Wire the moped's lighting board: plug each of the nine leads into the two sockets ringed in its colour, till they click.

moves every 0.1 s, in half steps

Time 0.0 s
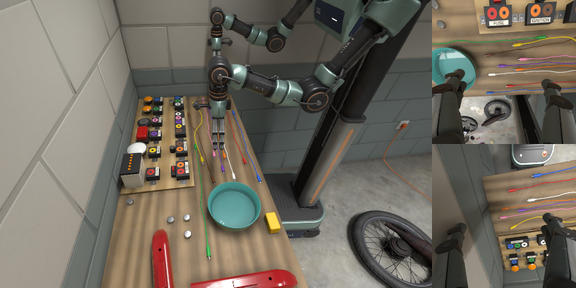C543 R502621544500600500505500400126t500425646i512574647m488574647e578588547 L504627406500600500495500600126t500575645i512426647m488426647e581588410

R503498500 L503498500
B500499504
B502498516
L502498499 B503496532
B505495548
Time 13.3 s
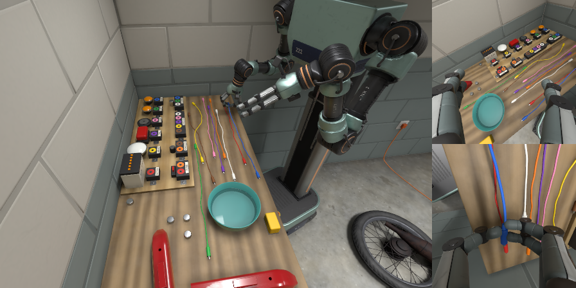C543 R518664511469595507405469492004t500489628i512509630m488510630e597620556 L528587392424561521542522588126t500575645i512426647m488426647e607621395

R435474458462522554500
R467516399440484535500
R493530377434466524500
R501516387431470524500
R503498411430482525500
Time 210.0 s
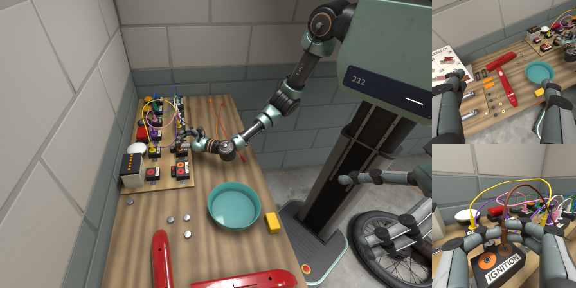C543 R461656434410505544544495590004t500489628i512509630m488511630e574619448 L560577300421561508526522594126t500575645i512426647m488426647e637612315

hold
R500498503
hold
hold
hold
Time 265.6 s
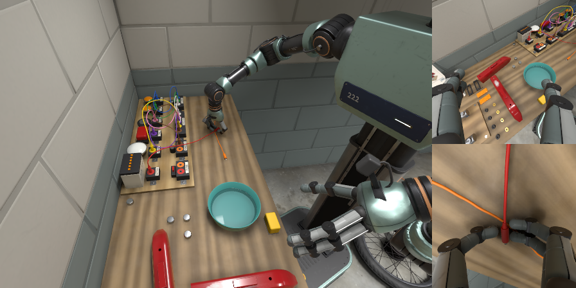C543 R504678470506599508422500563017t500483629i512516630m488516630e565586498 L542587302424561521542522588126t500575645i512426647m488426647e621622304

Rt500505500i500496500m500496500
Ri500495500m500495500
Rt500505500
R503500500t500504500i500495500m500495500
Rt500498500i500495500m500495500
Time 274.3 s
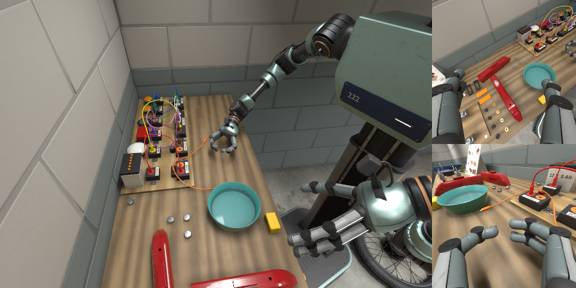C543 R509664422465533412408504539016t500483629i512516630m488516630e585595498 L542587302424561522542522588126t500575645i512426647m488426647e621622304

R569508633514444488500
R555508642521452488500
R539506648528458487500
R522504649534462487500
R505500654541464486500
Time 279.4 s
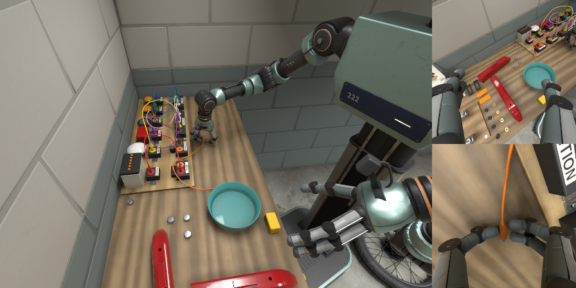C543 R489676447495600507407493536016t500483629i512516630m488516630e563609478 L541587302424561521542522588126t500575645i512426647m488426647e621622304

R503516500
hold
hold
Rt500503501i500496500m500496500
Rt500504501m500495500
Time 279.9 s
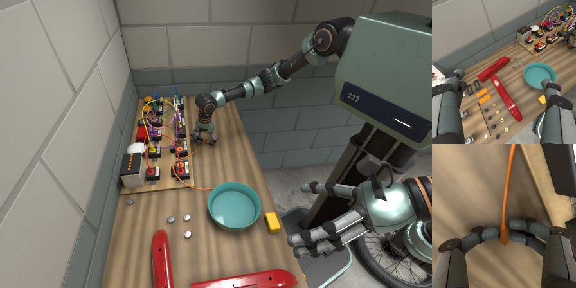C543 R489678447495600507407493536015t500484629i512515630m488516630e563610477 L542587302424561522542522588126t500575645i512426647m488426647e621622304

Ri500495500
Rt500503500i500495500m500495500
Rt500498500i500495500m500501500
Rt500499500i500499500m500499500
Rt500505498i500496498m500495498
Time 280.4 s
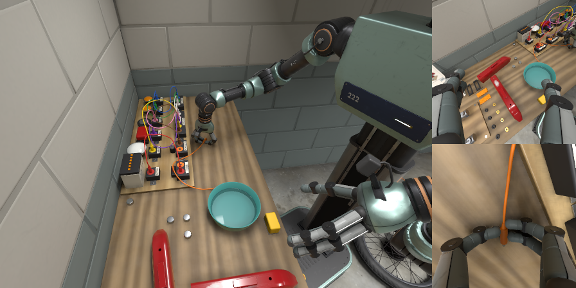C543 R489678447495600507407493536008t500486629i512510631m488513631e563610477 L542587302424561522542522588126t500575645i512426647m488426647e621622304

Rt500510494i500493495m500490495
Rt500514492i500490494m500488494
Ri500490494
Rm500489494
hold
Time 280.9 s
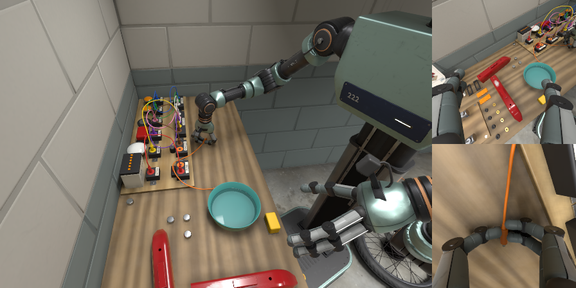C543 R489678447495600507407493536004t500489628i512509630m488511630e563610477 L542587302424561522542522588126t500575645i512426647m488426647e621622304

hold
Ri500490495
hold
R500500500
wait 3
R501490502
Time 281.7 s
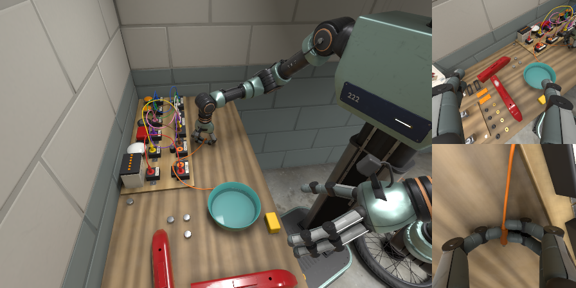C543 R489678447495600507407493536004t500489628i512509630m488511630e563610477 L542587302424561522542522588126t500575645i512426647m488426647e621622304

R503480503
R508470512
R515466524
R521468537
R525474547
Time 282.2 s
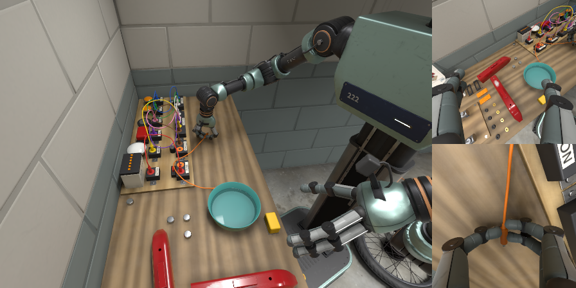C543 R491672452495600508407493536004t500489628i512509630m488511630e563602486 L541587302424561522542522588126t500575645i512426647m488426647e621622304

R527482550
R526488546
R520492536
R515492524
R510494512
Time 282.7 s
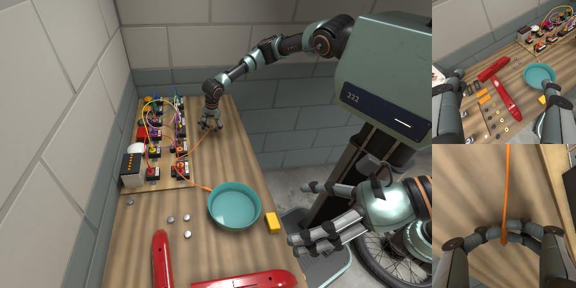C543 R496669463495600508407493536004t500489628i512509630m488511630e562583498 L541587303424561522542522588126t500575645i512426647m488426647e621622304

hold
hold
hold
hold
R510494494502500499500
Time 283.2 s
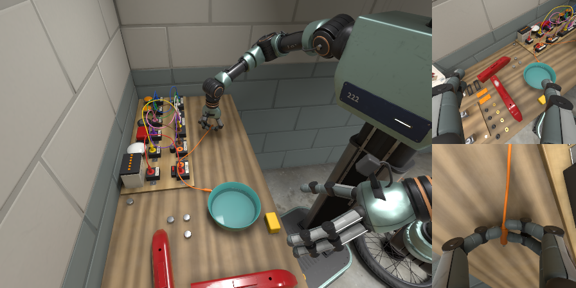C543 R497669463495600508407493536004t500489628i512509630m488511630e562581499 L541587302424561521542522588126t500575645i512426647m488426647e621622304

R524492485502500496500
R542498469498502494500
R558504451491504492500
R567510422480512488500
R562508400468518487500
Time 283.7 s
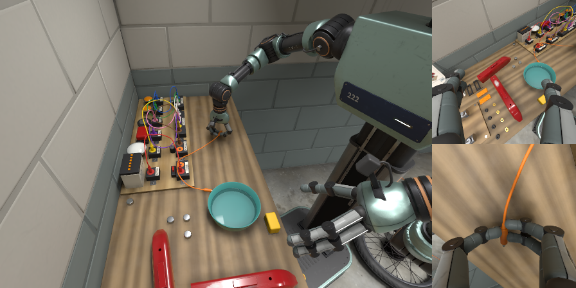C543 R509671450503600498409503541004t500489628i512509630m488511630e564583499 L542587302424561521542522588126t500575645i512426647m488426647e621622304

R533496393455516499500
R501482405447508511500
R480478427447502524500
R474482451451500531500
R474486467457502536500
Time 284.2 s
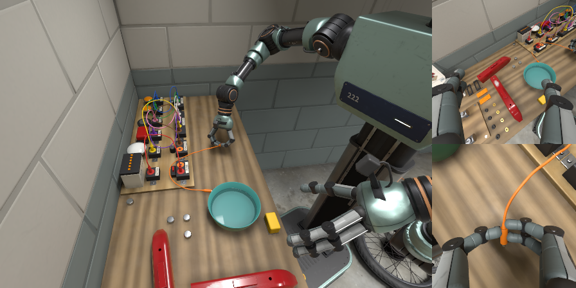C543 R507667429487589457410508543004t500489628i512509630m488511630e563575502 L541587302424561522542522588126t500575645i512426647m488426647e621622304

R476492475461508538500
R481492484464514535500
R486492493468518533500
R483486499469526534500
R477480498464536538500
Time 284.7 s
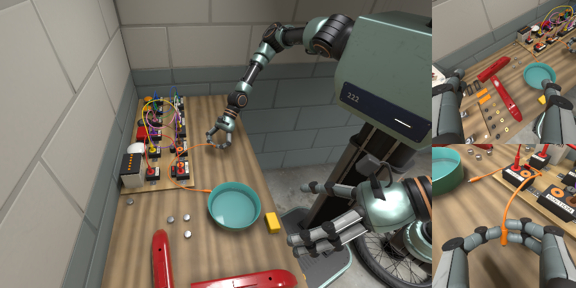C543 R501665426454564439418495557004t500489628i512509630m488511630e568573504 L541587302424561522542522588126t500575645i512426647m488426647e621622304

R471478493464542538500
R460478487464546538500
R452478483470550539500
R442476484474556540500
R436478486478566539500
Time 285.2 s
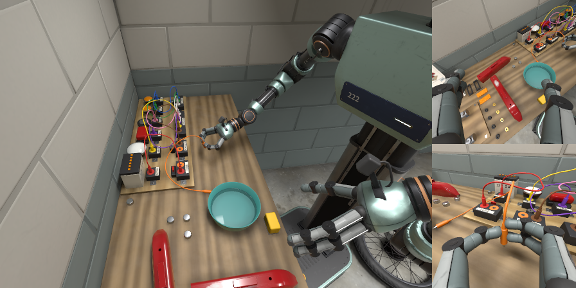C543 R487658424413525457454491588004t500489628i512509630m488511630e594603492 L542587302424561521542522588126t500575645i512426647m488426647e620622304

R431480490483574535500
R431484493489578528500
R431486496493578519500
R435492500495568510500
R440498504498550501500
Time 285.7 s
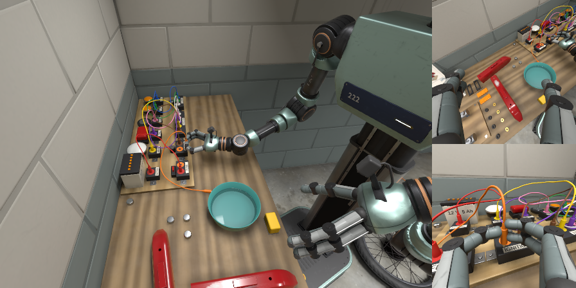C543 R468655424402505518517495598004t500489628i512509630m488511630e595628452 L542587302424561522542522588126t500575645i512426647m488426647e620622304

R451500507502532499500
R467502510502514499500
R482502510502506499500
hold
hold
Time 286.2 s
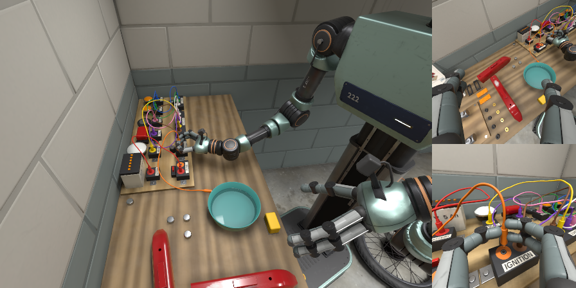C543 R462656426404506528528494596004t500489628i512509630m488511630e586630444 L542587302424561522542522588126t500575645i512426647m488426647e621622304

hold
hold
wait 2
R500502500498500501500t500515491i500487493m500486493
R500508500497500503500t500519486i500483489m500482489
R500514500t500520486
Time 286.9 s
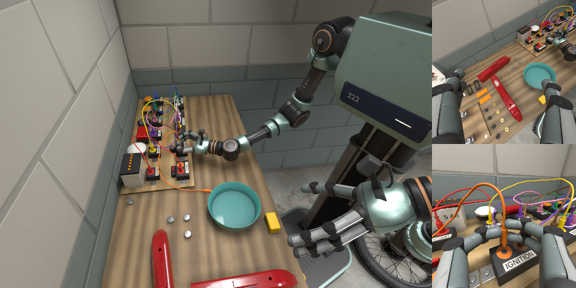C543 R462657426404506528528495596004t500489628i512509630m488510630e586630443 L542587302424561522542522588126t500575645i512426647m488426647e621622304

R503516500t500520485i500483488m500481488
R503514500i500483489
R501512502
R501514502t500521485
R503518500499498498500
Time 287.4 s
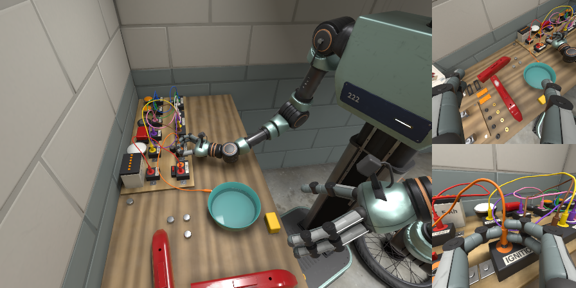C543 R462660426404505528528495596003t500489629i512508630m488510630e585630442 L542587302424561522542522588126t500575645i512426647m488426647e621622304

R504524502
R507528505499500496500
R510534505499500493500
R510540505
R508532506500500494500
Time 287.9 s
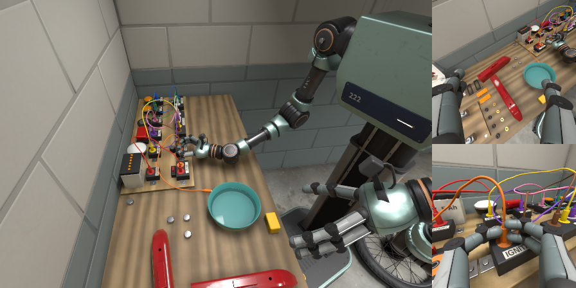C543 R462662426404506527527496596003t500489629i512508630m488510631e584630442 L542587302424561522542522588126t500575645i512426647m488426647e621622304

hold
hold
hold
hold
hold
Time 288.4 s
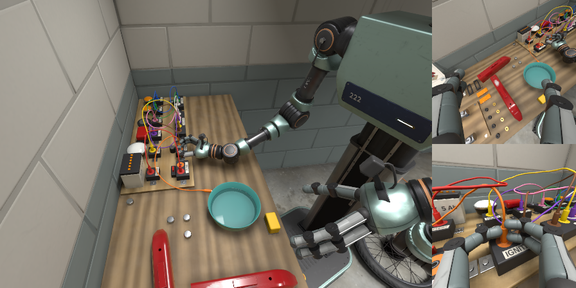C543 R462662426404506527527495596003t500489630i512508630m488510631e584630442 L542587302424561522542522588126t500575645i512426647m488426647e621622304

hold
hold
hold
R504522505499500496500
R503512503499500498500
R500504503500500500500
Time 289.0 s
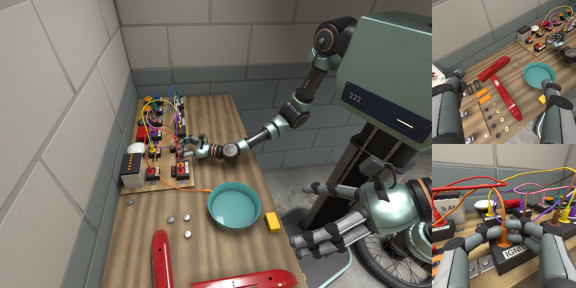C543 R462662426404507527527496596003t500489629i512508630m488510631e585630442 L542587302424561522542522588126t500575645i512426647m488426647e621622304

R498498501501500502500
R498496501
R498494501t500521483i500482489
Rt500515488i500488492m500486491
Rt500504496i500499498m500497497
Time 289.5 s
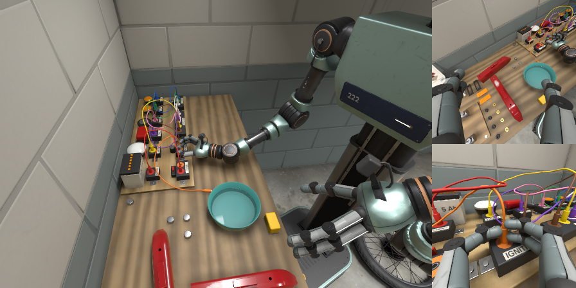C543 R462662426404506527527496596003t500489629i512508630m488510631e585630442 L541587302424561522542522588126t500575645i512426647m488426647e620622304

Rt500495500i500507501m500505500
Rt500494500i500508501m500506500
Rt500493501i500509502m500506500
Ri500505501
Rt500499500i500501500m500501500
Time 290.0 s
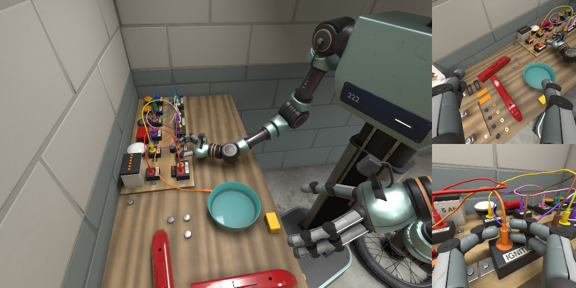C543 R462662426404506527527496596018t500482630i512517631m488517631e585630442 L542587302424561522542522588126t500575645i512426647m488426647e621622304

R504500499m500499500
R516498500
R533496498498500501500
R558494498496500501500
R584494497491500502500
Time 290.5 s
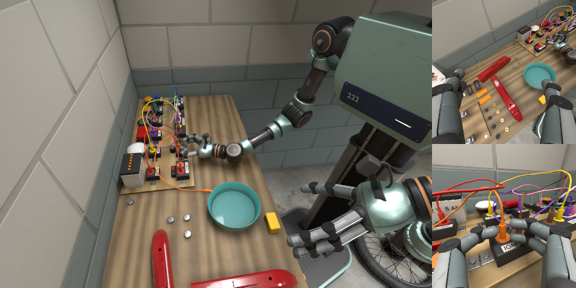C543 R467661425404506527527497596016t500483629i512516631m488516631e590630443 L541587302424561522542522588126t500575645i512426647m488426647e621622304

R613498494484500503500
R624502489477494504500
R602504484471476503500
R573504480464456504500
R546502477466444500500
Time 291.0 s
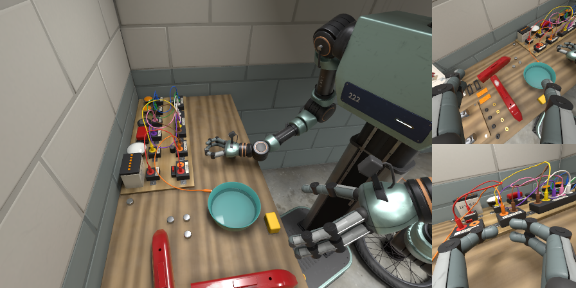C543 R493662421401508510512519598016t500483629i512516631m488516631e615625451 L542587302424561522542522588126t500575645i512426647m488426647e621622304

R536506475472440492500
R529504470479438484500
R523504465490436479500
R516502460506438476500
R509502458522440476500
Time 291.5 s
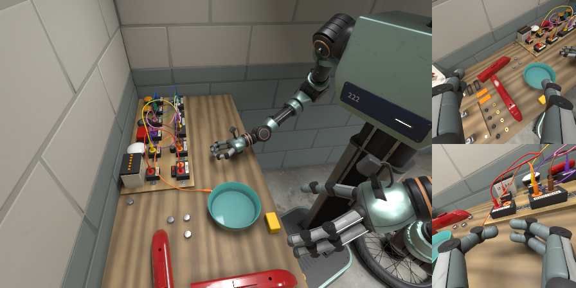C543 R500663411412521456465533587016t500483629i512516631m488516631e611615475 L542587302424561522542522588126t500575645i512426647m488426647e621622304

R503500458533442480500
R499498459535448483500
R499496462531458481500
R499494462526470472500
R497498466523486459500
